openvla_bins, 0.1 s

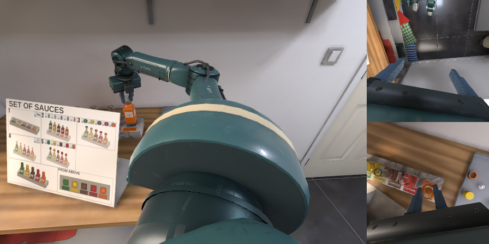R -248 -101 742, -20 59 78, 82 -33 46, 25. L -463 213 -48, 0 80 59, -25 58 -78, 110. Base. Head -76 36. Camera 1397, 0 -81 -59

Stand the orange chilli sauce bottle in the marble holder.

128 129 129 128 128 128 34 128 128 128 128 128 128 255 128 128 128 128 128
